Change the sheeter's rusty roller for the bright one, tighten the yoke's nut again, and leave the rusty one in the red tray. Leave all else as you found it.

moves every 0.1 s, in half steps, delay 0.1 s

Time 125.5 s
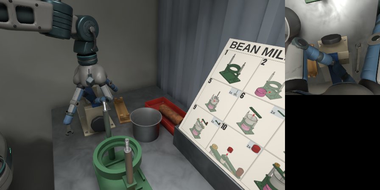C529 R459581377500600500417500556008t500487626i620500641m500513626r381500642e416500321

R500502500500614500500t500500501i493500505m500499500r507500505
R500502500500614500500i498500501
R500502500500614500500r504500503
R500504500500612500500i501500500m500499500r502500501
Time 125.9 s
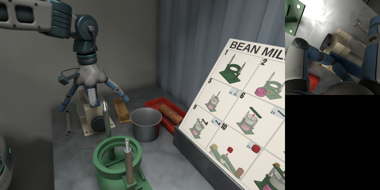C529 R459581377500600500487500599007t500488626i612500648m500513626r388500648e416500321

R500504500500612500500r499500499
R500502500502598500500t500499500i499500501m500501500
R500502500500520502500t500497500m500504500
R500502500500436502500t500496500
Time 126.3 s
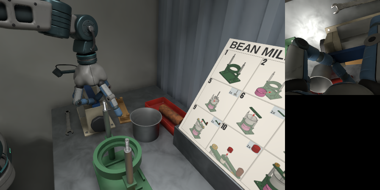C529 R459581377501600500562500579007t500487626i614500647m500513626r389500648e415500321

R502502500500394500500
R500500500500386500500t500498500i501500499r498500499
R500500500500386500500t500499501i506500495m500501501r493500495
R500500500500386500500t500499501i508500493m500501501r492500494
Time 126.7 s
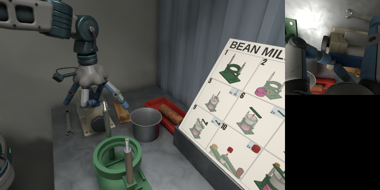C529 R459581377500600500505500600014t500483626i613500647m500517626r388500647e416500322

R500500500500386500500t500499501i508500493r492500494
R500500500500388500500i506500495m500501501r494500495
R500500500500388500500i504500497r495500496
R498500500500386500500t500505501i503500498m500496501
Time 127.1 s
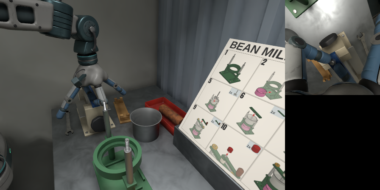C529 R459581377500600500429500570016t500482627i621500640m500517627r379500641e416500321

R498500500500386500500
R500500500500402498500t500505500m500495500
R500500500500480498500t500499499m500498500e501506494
R500500500500564500500t500501498i499500501m500498498r501500501
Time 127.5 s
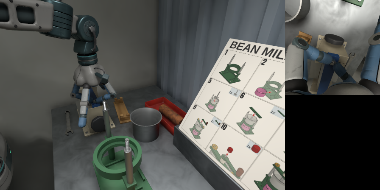C529 R459581377500600500400500498009t500486628i624500638m500515628r376500638e416500321

R500500500500606500500t500503497i496500504m500496496r504500503
R502500502500614500500t500505496i493500506m500494494r507500506
R500500502500614500500t500504497i493500506r507500506
R500500500500614500500t500503499i493500505m500496497r507500505
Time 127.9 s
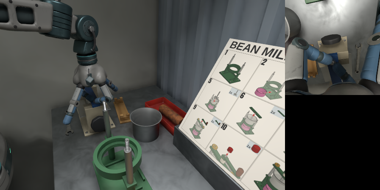C529 R459581377500600500417500556007t500487626i621500641m500513626r379500641e416501321

R500502500500614500500t500501500i493500505m500498499r507500505
R500502500500614500500i493500505r507500505
R500504500500614500500t500501500i493500505m500499500r507500505
R500504500500612500500i497500502r503500502
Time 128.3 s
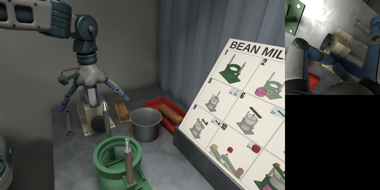C529 R459581377500600500487500599006t500488626i613500647m500513626r388500647e416500321

R500502500500612500500t500501500i501500499r498500499
R500502500500598502500t500499500i504500497m500501500r496500497
R500504500500522502500t500496500m500503500
R500504500500436500500t500496500m500504500
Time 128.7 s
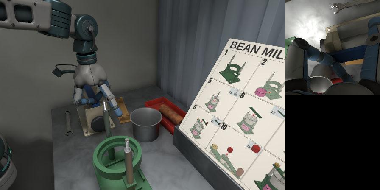C529 R459581377500600500562500579007t500487626i611500648m500513626r389500648e415500322

R500502500500394500500
R500500500500386500500t500498500i502500499r498500499
R500500500500386500500t500498501i506500495m500502501r494500495
R500498500500386500500i508500494r492500494
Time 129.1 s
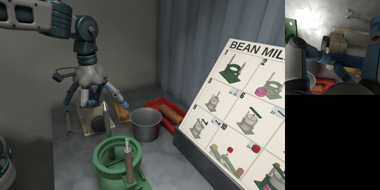C529 R459581377500600500505500600014t500483626i613500647m500516626r387500647e416500322

R500498500500386500500i508500494r492500494
R500500500500386500500i506500495m500501501r494500495
R500500500500388500500
R500500500500388500500t500505501i502500498m500496501r498500498e505506495
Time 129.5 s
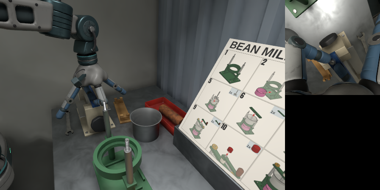C529 R459581377500600500429500570017t500482627i622500640m500518627r378500640e416500321

R500500500500386498500t500505500
R500500498500402498500t500505500m500495500
R500500500500480500500t500501500
R500500500500564500500t500501499m500498498
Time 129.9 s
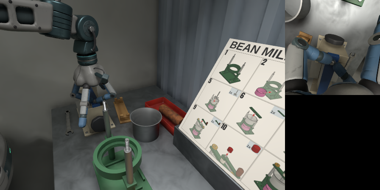C529 R459581377500600500400500498010t500486628i624500638m500515628r376500638e416501321

R500500500500606500500t500503497i496500503m500496496r503500503
R500502502500614500500t500504496i493500506m500494494r507500506
R500500500500614500500r507500506
R500500500500614500500t500502499i493500505m500497498r507500506
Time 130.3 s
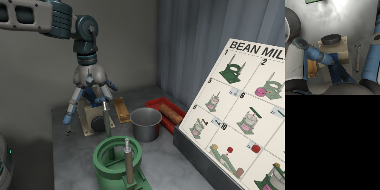C529 R459581377500600500417500556007t500487627i621500641m500513626r379500641e416500321

R500502500500614500500t500501500i493500505m500499500r506500505
R500502500500614502500i493500505m500498500r504500503
R500502500500614502500i494500504r501500500
R500502500500612500500i497500502m500499500r499500499e504502499
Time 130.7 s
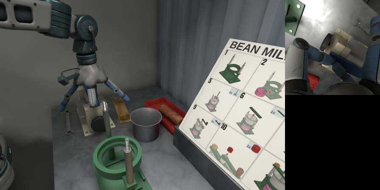C529 R459581377500600500487500599006t500488626i613500647m500513626r386500647e416500321

R500502500500612500500t500501500i501500499
R500502500500606500500t500499500i504500498m500501500
R500504500500568502500t500496500m500503500
Rt500495500m500505500
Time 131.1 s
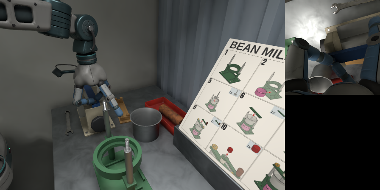C529 R459581377501600500563500577006t500488626i612500648m500513626r385500646e416500321

Ri501500499m500504500r500500501
Ri503500498
Ri504500497m500501501r496500497
R500500500500476500500t500499501i507500494m500501501r493500494
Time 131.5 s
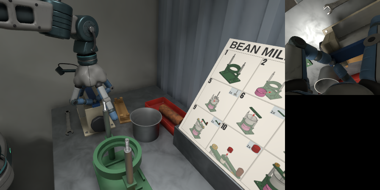C529 R459581377500600500571500570015t500483626i614500646m500517626r385500646e416500321

R502500500500430500500i505500496
R502500500500398500500i505500495m500501501r494500495
R500500500500388500500i504500496
R498498500500386500500
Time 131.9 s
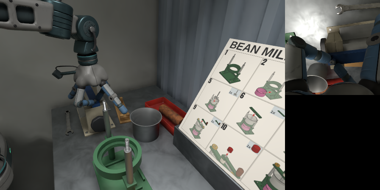C529 R459581377500600500535500594017t500482627i621500641m500518627r379500641e416500321

R500498502500386500500
R500500500500388500500r499500499
R500502500500388500500
R500500500500386498500
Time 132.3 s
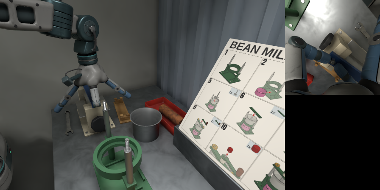C529 R459581377500600500454500589017t500482627i623500639m500518627r377500639e416500321

R500500500500386498500
R500500500500388500500t500505500m500495500
R500500500500388500500
R500500500500436500500t500505500m500495500
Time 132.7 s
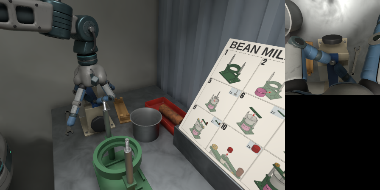C529 R459581377500600500403500526015t500483627i623500639m500517627r376500639e416500321

R500498500500526500500m500501500
R500500500500590500500t500501499m500498498
R500500500500612500500t500502497i497500503m500495495r503500503
R498500500500614500500t500503496i493500506m500493494r507500506e500504498
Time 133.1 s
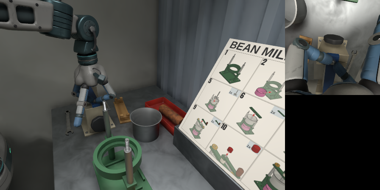C529 R459581377500600500404500528009t500487628i624500639m500515628r376500639e416500321

R500500500500614500500t500502498i493500506m500496497r507500506
R500502500500614500500t500501500i494500505m500499500r506500505
R500502500500614500500i495500503m500498500r505500504
R500502500500614500500i497500503r504500503
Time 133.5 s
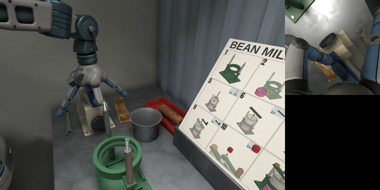C529 R459581377500600500457500590006t500487626i617500644m500513626r383500644e416500321

R500502500500614502500i497500502m500499500r501500501
R500502500500612502500i500500501
R500502500500612500500t500500499i501500499m500500499r498500499
R500502500500564500500t500498500m500503500
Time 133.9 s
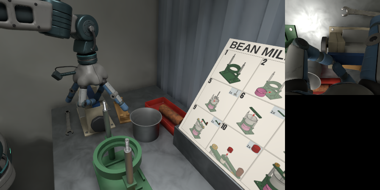C529 R459581377500600500538500592006t500487626i613500647m500513626r386500646e416500322

R500502500500474500500t500496500m500504500
R500502500500410500500
R500500500500388500500t500497500i501500499r499500499
R500500500500386500500t500498501i505500496m500502501r495500496
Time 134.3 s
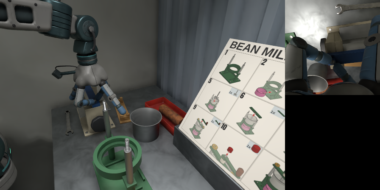C529 R459581377500600500536500593013t500484626i615500646m500516626r385500646e415500322

R500500500500386500500i505500495r494500495
R500500500500386500500i505500495r494500495
R500500500500386500500i505500495m500501501r495500496
R500500500500386500500
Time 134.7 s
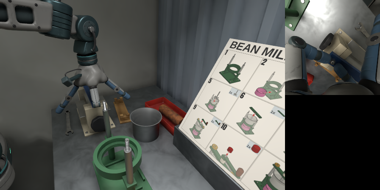C529 R459581377500600500454500589016t500482627i620500642m500517627r380500641e416500321

R500500500500386500500r498500498
R500500500500388498500t500505500m500495500
R500500500500388498500i501500499r499500499
R500500500500436500500t500505500m500495500
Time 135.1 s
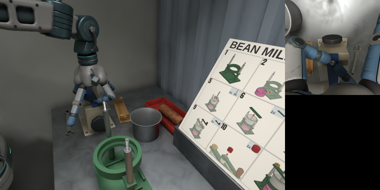C529 R459581377500600500403500525015t500483627i623500639m500517627r377500639e416500321

R500500500500526500500t500501500m500499500e505504497
R500500500500590500500t500501499i499500501m500498498
R500500500500612500500t500502497i495500504m500496495r504500503
R500502502500614500500t500501498i493500506m500497497r506500506
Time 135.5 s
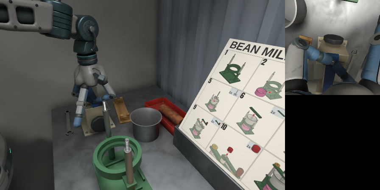C529 R459581377500600500404500528009t500487627i624500638m500514628r376500638e417501321

R500500500500614500500t500501499i493500506r507500506
R500500500500614500500i493500505m500499500r507500505
R500502500500614500500r503500502
R500502500500614500500i497500502r503500502
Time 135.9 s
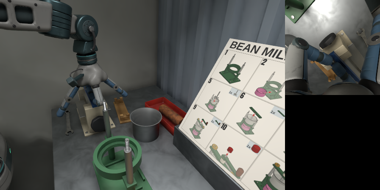C529 R459581377500600500457500590007t500487626i616500645m500513626r383500645e416500321

R500502500500614502500i497500502r504500502
R500502500500612502500i499500501r502500501
R500502500500612500500i501500499m500500499r499500499
R500502500500564500500t500498500m500502500
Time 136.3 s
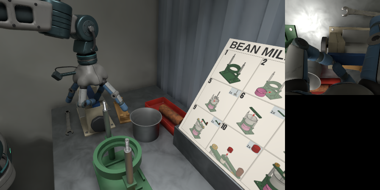C529 R459581377500600500538500593007t500487626i612500647m500513626r388500647e415500322

R500502500500474500500t500496500m500504500e507504495
R502500500500410500500
R500500498500388500500
R500500502500386500500t500498501i505500497m500502501r495500497
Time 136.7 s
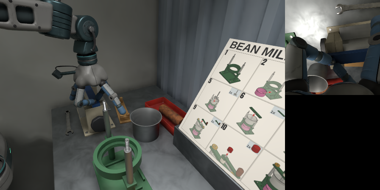C529 R459581377500600500536500593013t500484626i614500646m500516626r386500646e416500321

R500500502500386500500i506500495r494500496
R500498500500386500500t500499501i507500494m500501501r493500494
R500500500500386500500t500499501i505500495m500501501r495500496
R500500500500388500500
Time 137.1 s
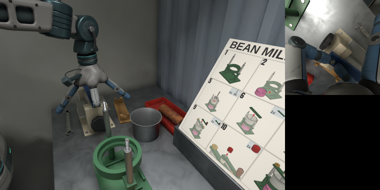C529 R459581377500600500454500589016t500482627i620500642m500518626r380500642e416500321

R500500500500388500500i502500498r498500498
R500500500500386500500t500505500i502500498m500495500r499500499
R500500500500386500500i501500499
R500500500500438498500t500505500m500495500
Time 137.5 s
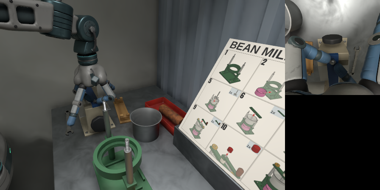C529 R459581377500600500403500525016t500483627i623500639m500517627r376500638e417501321

R500500500500526498500t500505500m500498500
R500500500500590500500t500500499
R500500500500612500500t500501498i498500502m500497497r501500501
R500502500500614500500i495500504r503500503
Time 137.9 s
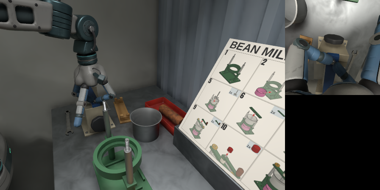C529 R459581377500600500404500528008t500488628i624500638m500514628r376500638e416500321

R500502500500614500500t500502499i495500505r505500504
R500502500500614502500i495500504m500498499r505500504e504504499
R500502500500614502500i494500504r504500503
R500502500500614500500i496500503r506500505
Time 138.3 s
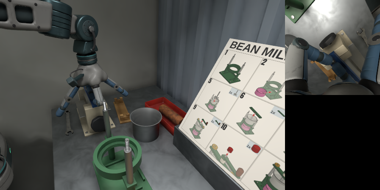C529 R459581377500600500457500590007t500487626i619500643m500513626r381500642e416500321

R500502500500614500500i495500504r506500505
R500502500500612500500t500501500i499500501m500499500r502500501
R500502500500612502500t500500499i502500498m500501500r497500497
R500502500500588502500t500498500m500502500
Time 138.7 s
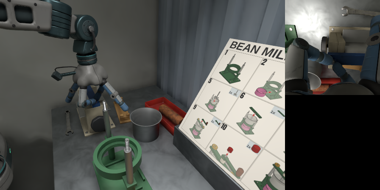C529 R459581377501600500538500592007t500488627i614500647m500513626r386500647e416500321

R500502500500544500500t500495500m500505500
hold
Rm500502500
Ri504500497m500501501r497500498
